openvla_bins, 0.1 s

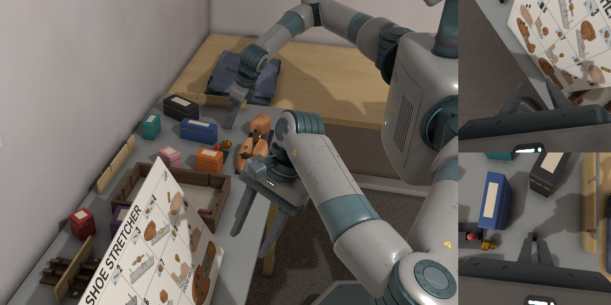R 0 -99 1743, -29 74 61, 33 -52 79, 12. L 42 174 1028, -31 82 48, -76 -52 39, 60. Base. Camera 905, 2 -83 -55

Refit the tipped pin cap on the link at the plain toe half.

130 115 115 128 128 128 0 128 128 128 128 128 128 120 128 128 128
